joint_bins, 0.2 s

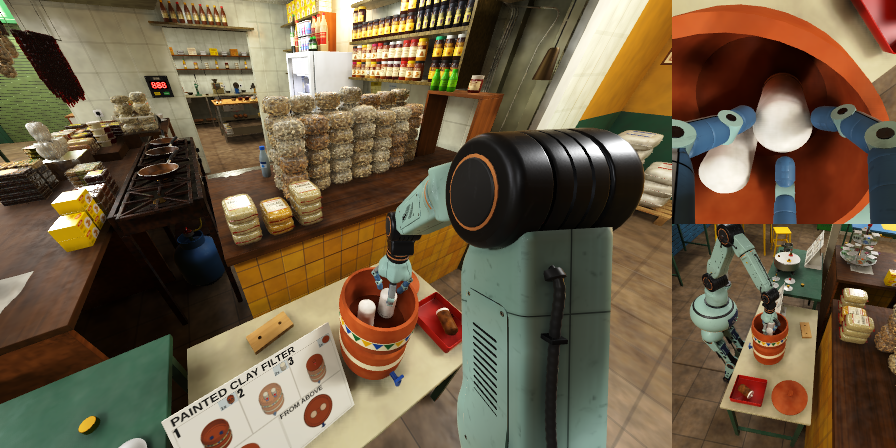R joints 20 17 114 3 43 135, 399 -146 317, -1 0 -100, -92 -40 1, 50, tips 0 -34 146, 28 17 147, -28 17 146. Torso joints 300. Base. Camera 52 177 889, 76 -31 -58, -38 -92 0

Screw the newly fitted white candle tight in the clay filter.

129 128 128 130 128 42 98 128 127 128 131 129 128 126 129 128 128 128 128 128
